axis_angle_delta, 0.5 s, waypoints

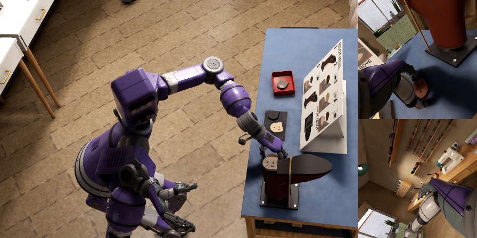R 379 -430 553, 100 0 7, 1 -99 -11, 96, tips 15 -12 123, 21 106 124, 4 106 125, -13 107 122. L 587 92 16, 0 0 -100, -96 29 0, 59, tips 15 -9 125, 24 -83 125, 7 -84 125, -10 -40 65. Base. Camera 627 -1033 1711, -22 60 -77, 98 13 -17

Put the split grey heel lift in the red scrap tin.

right position: 0.0 0.0 0.0
left position: 0.1 -0.2 4.5; rotation: -0.34 -0.92 0.18 0.6; gripper: 6.6; thumb: 0.0 0.2 0.0; index: 0.0 -0.4 0.0; middle: -0.1 -0.3 0.0; ring: 0.0 0.0 0.1
base: 0.0 0.1 0.1
